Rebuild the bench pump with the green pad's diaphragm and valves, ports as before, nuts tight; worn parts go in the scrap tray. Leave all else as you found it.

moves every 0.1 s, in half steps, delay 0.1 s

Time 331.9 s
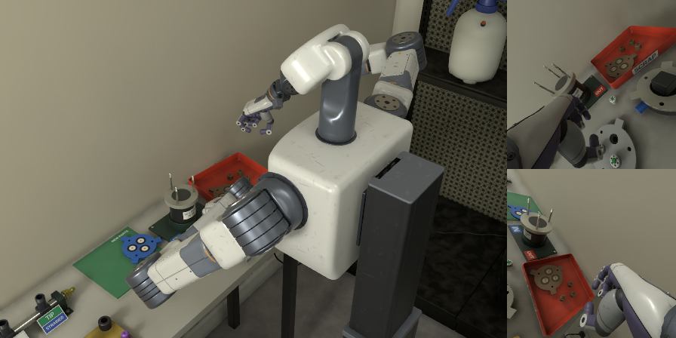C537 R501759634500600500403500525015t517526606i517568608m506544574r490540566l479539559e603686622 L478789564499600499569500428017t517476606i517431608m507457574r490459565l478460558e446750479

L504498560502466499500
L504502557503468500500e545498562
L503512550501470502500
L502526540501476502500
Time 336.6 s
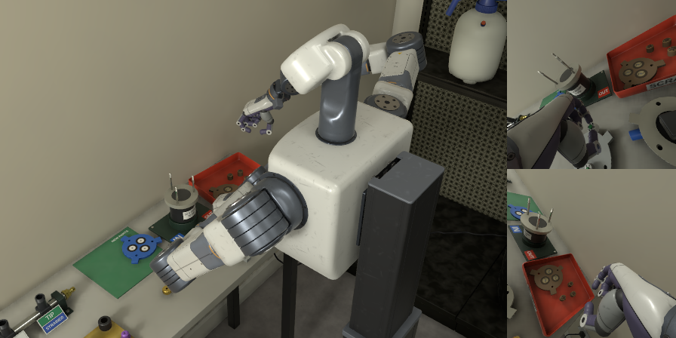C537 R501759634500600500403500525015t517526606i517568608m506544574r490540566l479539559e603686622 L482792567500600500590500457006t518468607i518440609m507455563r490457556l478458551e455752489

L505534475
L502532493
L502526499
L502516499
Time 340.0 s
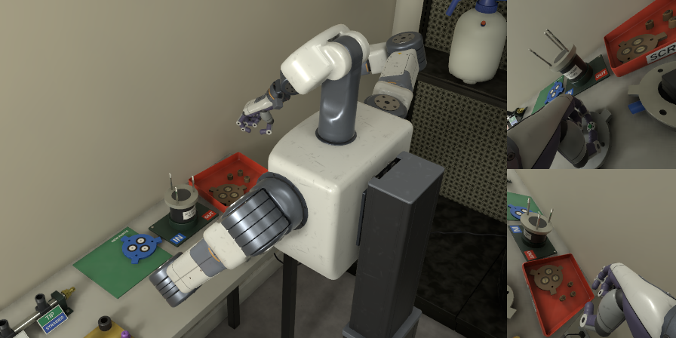C537 R501759634500600500403500525015t517526606i517568608m506544574r490540566l479539559e603686622 L483802560499600498590500456006t518468607i518440608m507455563r490457556l478458551e456755484

L500502500
Lt502485492i503516491
L500500500t501495498i501506498
Lt500501500i500499500
L500498500t500504500i500497500
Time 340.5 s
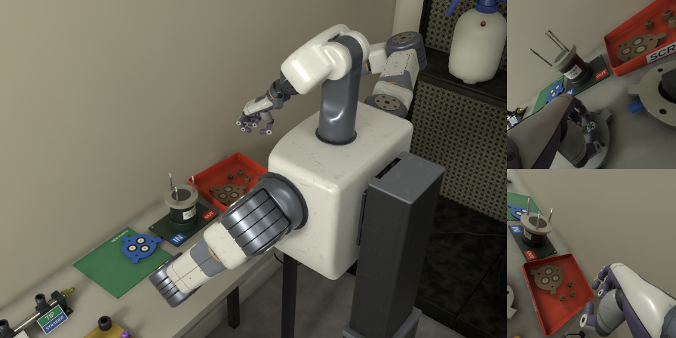C537 R501759634500600500403500525015t517526606i517568608m506544574r490540566l479539559e603686622 L483802560499600498590500456006t518468607i518440609m507455563r490457556l478458551e456755483

L500496500t500506501i500495500
L498486501t499510501i499490499m500501505r500502504l501501504
L498474501t499504500i499493499m500501506r500501504l500501503
L497462500t499501499m500500506r500502507l501502506
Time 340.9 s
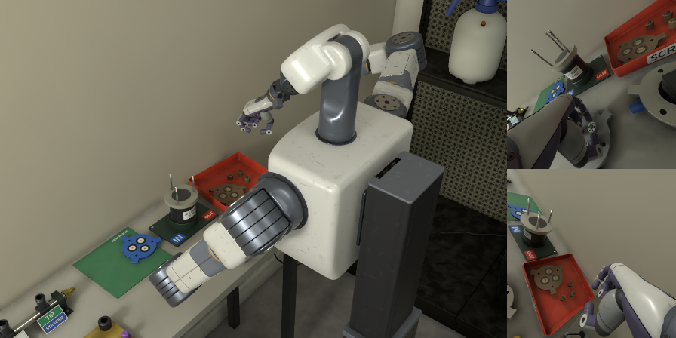C537 R501759634500600500403500525015t517526606i517568608m506544574r490540566l479539559e603686622 L483801560499600498590500456015t518475608i518434609m507455564r490458557l478459551e455755484

L493458498m500500506l500501503
L472462492502496499500m500500505r500500503l500500503e476486494
L449468486504490499500i500501500m500501504r500500502l500500502e465484477
L424480481506486498500r500500502e459484458
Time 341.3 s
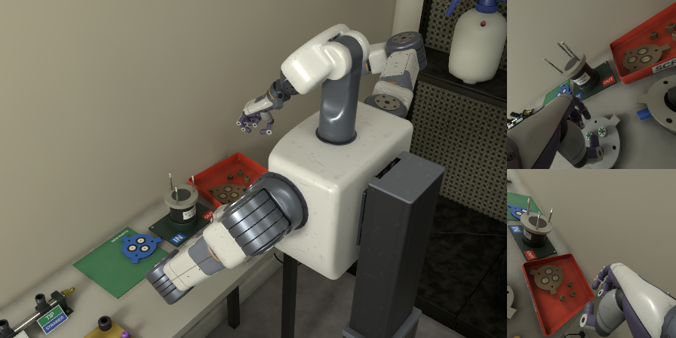C537 R501759634500600500403500525015t517526606i517568608m506544574r490540566l479539559e603686622 L481793559499600498590500457018t517476607i517430608m507456572r490459563l478460557e452753484

L410490477507484496500e458484444
L403494475507484496500r500500502l501500501e458482438
L401498473509484498500e461480439
L401498473509484498500
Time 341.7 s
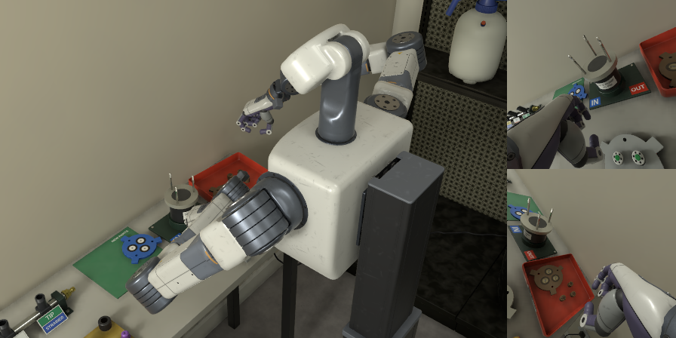C537 R501759634500600500403500525015t517526606i517568608m506544574r490540566l479539559e603686622 L462789555502600504595500468017t517476607i517431608m507457574r490459565l478461558e444750473

L401498473509484498500
L401498473507482499500
L401498473507482499500
L403500475509484498500e477474454
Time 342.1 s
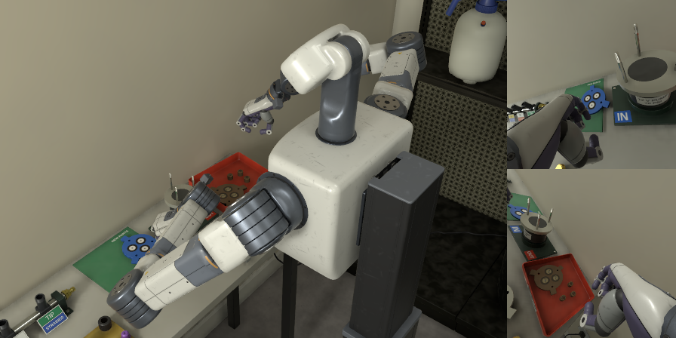C537 R501759634500600500403500525015t517526606i517568608m506544574r490540566l479539559e603686622 L441789549502599510598500480017t517476607i517431608m507457574r490459566l479460559e437745460

L407504474507484499500
L421514478506486500500
L442526484506490500500
L467530492
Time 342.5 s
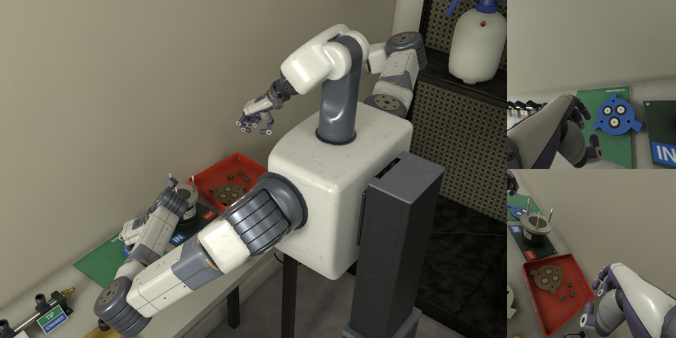C537 R501759634500600500403500525015t517526606i517568608m506544574r490540566l479539559e603686622 L421790544502599515600500491017t517476607i517431608m507457574r490459566l479460559e434741451

L487528498503498500500
L497516500
hold
hold
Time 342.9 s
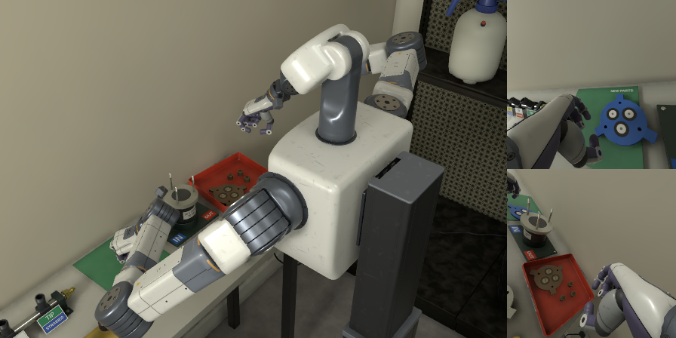C537 R501759634500600500403500525015t517526606i517568608m506544574r490540566l479539559e603686622 L417796543502598518600500494017t517476607i517431608m507457574r490459566l479460559e435742449

hold
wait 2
L500514500
L500528500
L500534500
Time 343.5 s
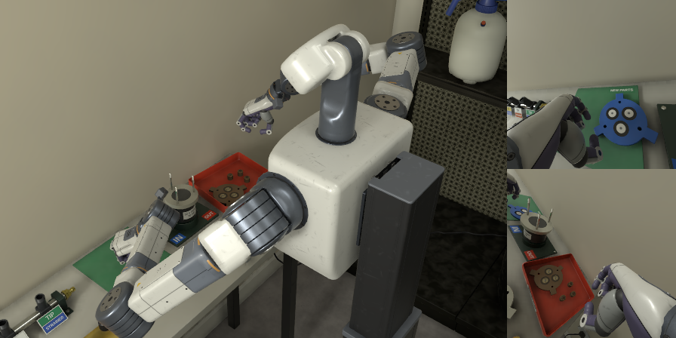C537 R501759634500600500403500525015t517526606i517568608m506544574r490540566l479539559e603686622 L417797543501598518600500494017t517476607i517431608m507457574r490459566l479460559e435742449

L500532500e504504505
L500526500
L500520500
L501512502
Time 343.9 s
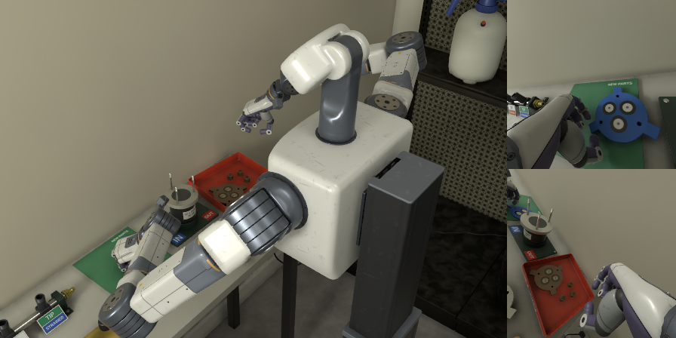C537 R501759634500600500403500525015t517526606i517568608m506544574r490540566l479539559e603686622 L417804543501598518600500494017t517476607i517431608m507457574r490459566l479460559e436744450

L500504500
L500502500
hold
Lt501495500i500505500
hold
L500504500i501505500
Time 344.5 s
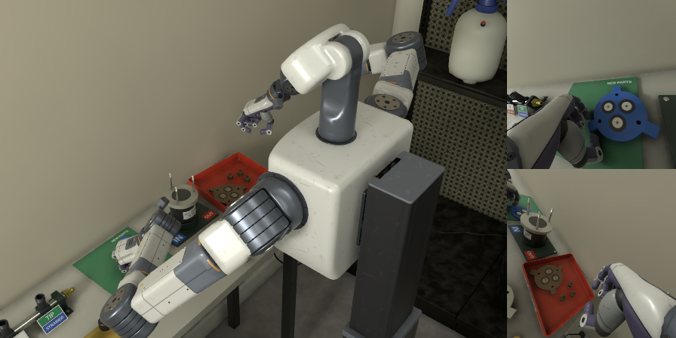C537 R501759634500600500403500525015t517526606i517568608m506544574r490540566l479539559e603686622 L417804543501598518600500494016t517475606i517432608m507457574r490459566l479460559e436744450

Li500505500
Lt500498500i500505500
Li501505500
Li500501500
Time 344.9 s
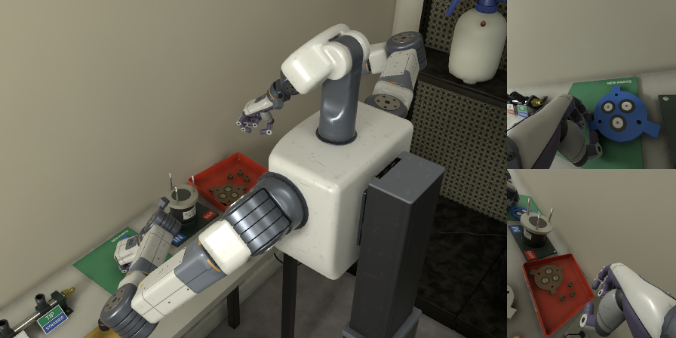C537 R501759634500600500403500525015t517526606i517568608m506544574r490540566l479539559e603686622 L417805543501598518600500494008t518471606i518439608m507457574r490459566l479460559e437744450

Lt500497499i501503498m500500499r500500499
Lt500493497i501507496m500500497r500500497l500500497
Lt501490495i502510494
Lt501491496m500500497r500500497
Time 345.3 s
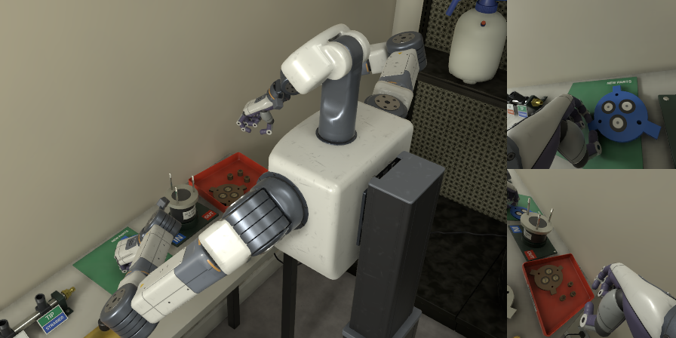C537 R501759634500600500403500525015t517526606i517568608m506544574r490540566l479539559e603686622 L417805543501598518600500494006t518469606i518439607m507457572r490459564l479460557e437744450

Lt501489495i502513494m500500497r500500497l501499498
Lm500500497r500500497l501499498
Lm500500497r500500497l500499498
hold
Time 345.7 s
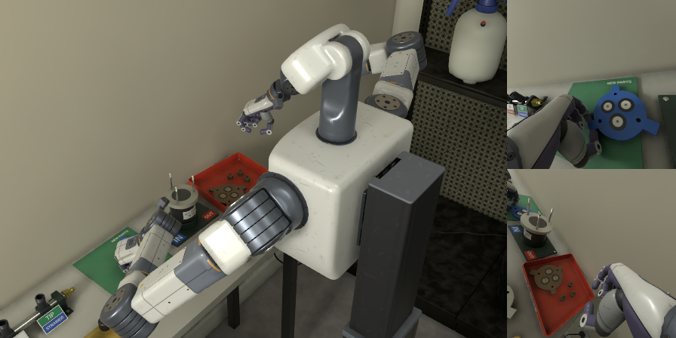C537 R501759634500600500403500525015t517526606i517568608m506544574r490540566l479539559e603686622 L417804543501598518600500494006t518469606i518439608m507457568r490459561l479460555e437744450

L500500500m500500497r500499497l500500498
L499486498
L499468498503500500500t500491495i502511494m500500497r500499497l500499498
L500452500507502499500t500495497i502508496m500499498l500499498
L503442503510502499500t499496498i501506497r499499498
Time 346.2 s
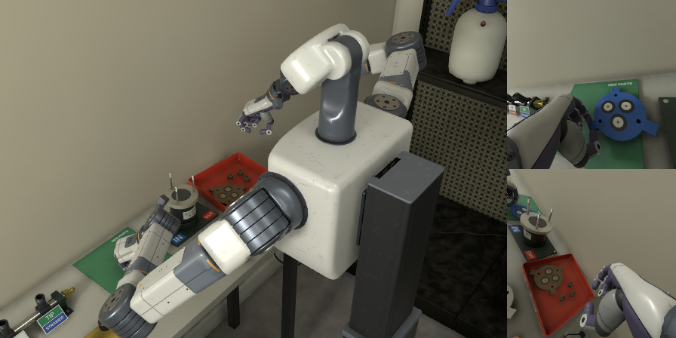C537 R500759634500600500403500525015t517526606i517568608m506544574r490540566l479539559e603686622 L417801543501598518600500494006t518469607i518439608m507457565r490459558l479459552e436744449

L504432505510502499500m500499499e484478487
L506420508510502499500m500499499r499498499e481474490
L509406511513502500500i501507497e479474491
L512398511514504498500e482474494
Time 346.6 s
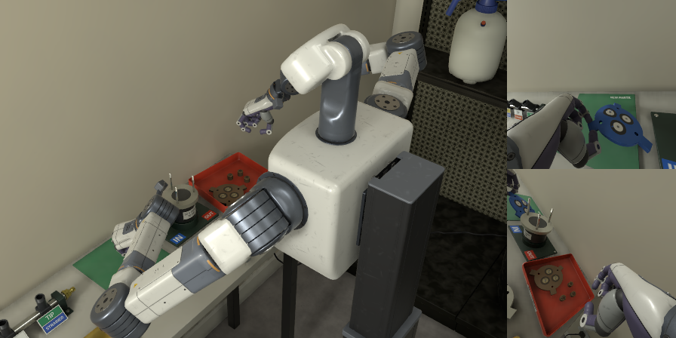C537 R501759634500600500403500525015t517526606i517568608m506544574r490540566l479539559e603686622 L418787544502597526600500492006t518469607i518439608m507455563r490458556l478458551e433739446

L515392511514504498500t500495497i501508496e482474497
L514390514514504498500t501494496i502509495e481472506
L516394515514504498500t501493496i502510495e483474511
L520396520516504497500t500491496i502511494e484478519
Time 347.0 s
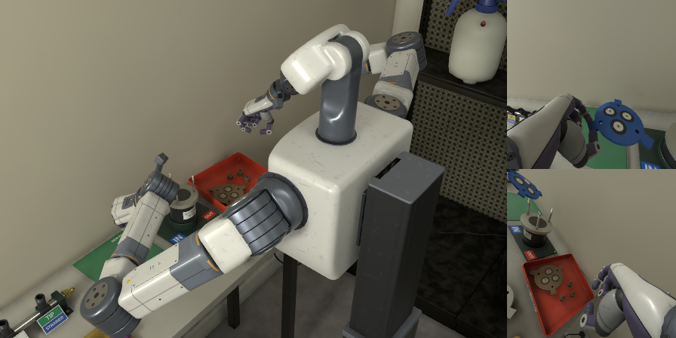C537 R501759634500600500403500525015t517526606i517568608m506544574r490540566l479539559e603686622 L421764547504593536599500489006t518469607i518439609m507455563r489457556l478458551e429734446

L535410536516504497500t500490495i502512493e488488539
L551428551519504497500e495500556
L565456568519504497500t500493496i502510495
L571486574516504497500t500496498i501507497
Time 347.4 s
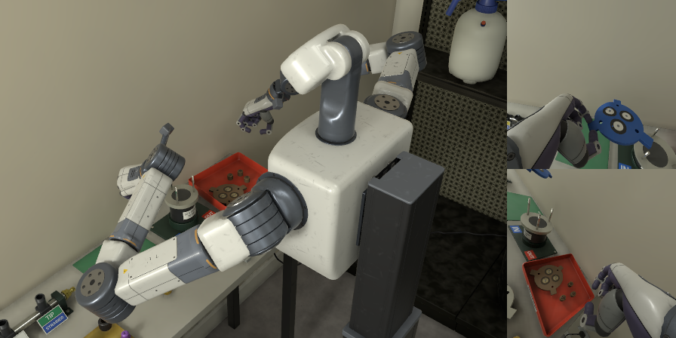C537 R501759634500600500403500525015t517526606i517568608m506544574r490540566l479539559e603686622 L428744555506588547599500486006t518468607i518439608m507455563r489457556l478458551e426731454

L567510569512504498500
L556526557510504499500e526528549
L537542534507502499500e521524519
L516550513504500499500e516522494
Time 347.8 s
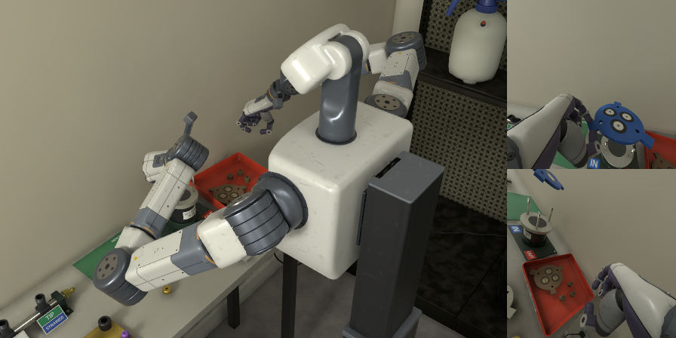C537 R501759635500600500403500525015t517526606i517568608m506544574r490540566l479539559e603686622 L442744570509583555599500484006t518469607i518439609m507455563r489457556l478458551e431737469

L504548502e511520485
L500538500e507514486
L498520501
L500506500
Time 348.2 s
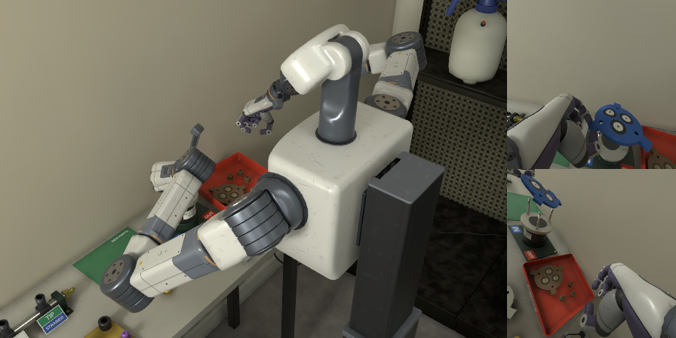C537 R501759634500600500403500525015t517526606i517568608m506544574r490540566l479539559e603686622 L444754571509582557599500484006t518469607i518439609m507455563r489457556l478458551e434741467

hold
hold
hold
hold
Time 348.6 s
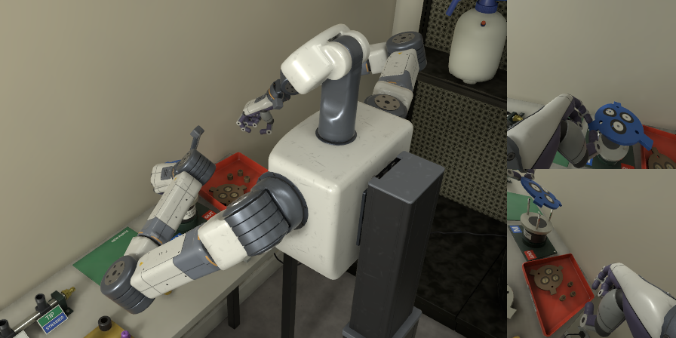C537 R501759634500600500403500525015t517526606i517568608m506544574r490540566l479539559e603686622 L445754571509582557599500484006t518469607i518439609m507455563r489457556l478458551e434741467

hold
L498508501
L497516503
L498520504500498500500
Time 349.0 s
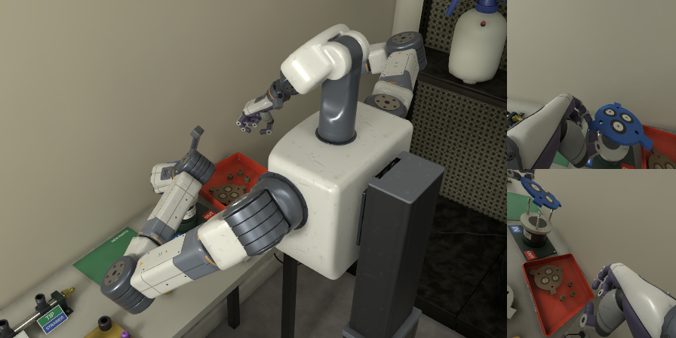C537 R501759634500600500403500525015t517526606i517568608m506544574r490540566l479539559e603686622 L444755571509582557599500484006t518469607i518439609m507455563r489457556l478458551e434741467

L498520504
L500520503500498500500
L498518501497498500500
L500512500488498502500
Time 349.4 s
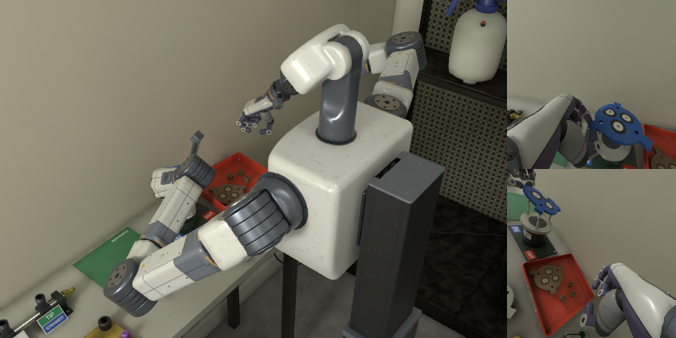C537 R501759634500600500403500525015t517526606i517568608m506544574r490540566l479539559e603686622 L444759572509582556599500485006t518469607i518439609m507455563r489457556l478458551e436743466

L500506500481500503500
L500502500480502504500
L503502500477502504500
L502504499477500504500
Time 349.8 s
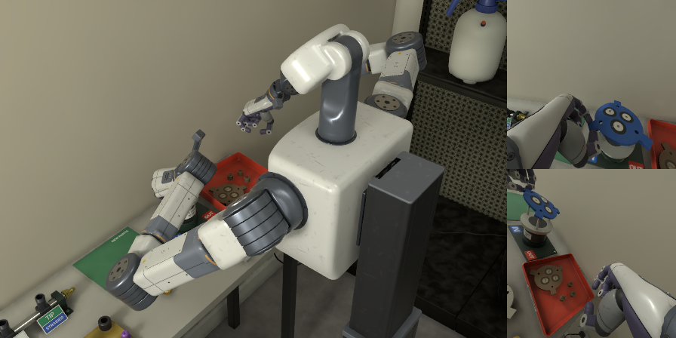C537 R501759634500600500403500525015t517526606i517568608m506544574r490540566l479539559e603686622 L444761572507588547599500485006t518469607i518439609m507455563r489457556l478458551e435742471

L502502499477500504500
L502504499477500504500e496482532
L503502500479502502500
L500504500483502501500
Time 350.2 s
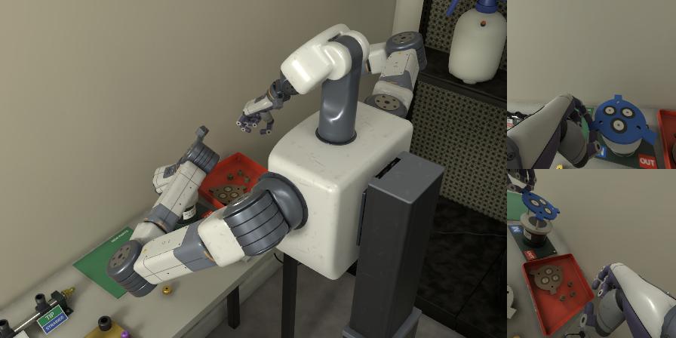C537 R501759634500600500403500525015t517526606i517568608m506544574r490540566l479539559e603686622 L444762571505595531599500485006t518469607i518439609m507455563r489457556l478458551e435739478

L500502500488500502500
hold
hold
hold
